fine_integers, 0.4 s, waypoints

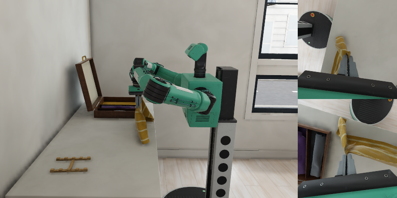R 440 -227 248, 0 1 -100, -43 90 0, 2. L 440 152 246, 0 0 -100, 99 15 0, 3. Base. Camera 405 1667 686, -2 -97 -25, -100 1 2
44047,-22678,24781,-6856,30649,83,198,44043,15220,24620,20399,23841,-18,307,0,0,0

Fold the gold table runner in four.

49056,-20688,23221,-6854,30514,-7,385,49069,17241,23107,20041,24061,82,0,-1,-24,0
